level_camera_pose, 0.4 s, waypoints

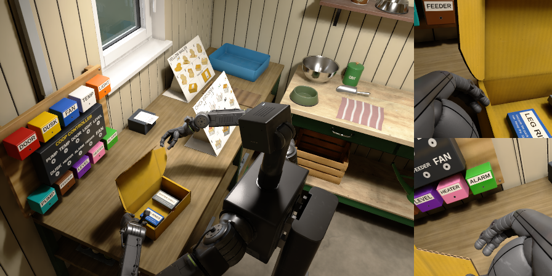R -121 1016 1150, -45 53 -72, -73 25 64, 30, tips 13 19 104, 20 61 105, 6 62 105, -8 34 55, -18 33 50. L -202 1125 822, 36 74 57, 88 -7 -47, 49, tips 14 -8 105, 20 -70 106, 5 -70 105, -8 -34 55, -18 -32 50. Base. Camera 1210, 4 64 77, 100 -6 0
R470754537455553428427525564030t500500500i500500500m500500500r500500500l500500500 L449781456536574557588493453049t500500500i500500500m500500500r500500500l500500500 B500500500

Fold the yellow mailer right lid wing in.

R467757534455553428427525564021t500504500i500496500m500496500r500499500l501500501 L450783456537574556588492453046t493498500i498501500l500500499
